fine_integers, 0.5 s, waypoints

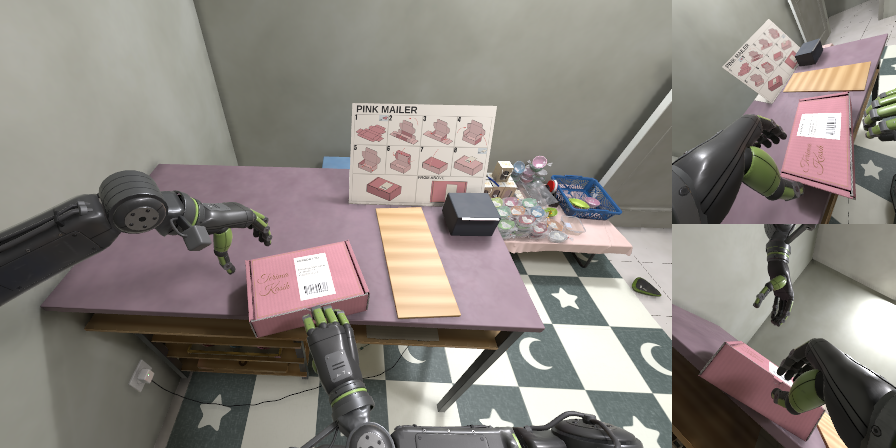R 338 61 884, 72 31 -62, 57 25 79, 20, tips 15 29 125, 21 64 125, 4 64 125, -12 65 121, -27 67 109. L 433 190 989, -1 -9 -100, -81 59 -5, 70, tips 15 -4 125, 21 -89 126, 4 -90 125, -13 -90 121, -28 -92 108. Base. Head 3 46. Camera 77 4 1430, 71 4 -71, 5 -100 0
33757,6093,88427,13518,20558,9950,1983,1510,2936,12452,2095,6408,12543,396,6429,12544,-1232,6492,12119,-2744,6684,10927,43276,19046,98858,14038,-27532,1226,7018,1532,-419,12477,2113,-8916,12572,412,-8957,12508,-1266,-9005,12127,-2775,-9178,10819,0,0,0,503,8001

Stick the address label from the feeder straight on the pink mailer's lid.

32286,15043,84715,13449,20608,9968,2041,1485,2851,12469,2092,6358,12529,392,6423,12553,-1234,6487,12121,-2746,6668,10925,43487,22558,99848,14074,-27576,1262,7006,1540,-429,12480,2109,-8937,12570,417,-8960,12487,-1261,-9013,12121,-2805,-9150,10836,50,45,-3,505,8002
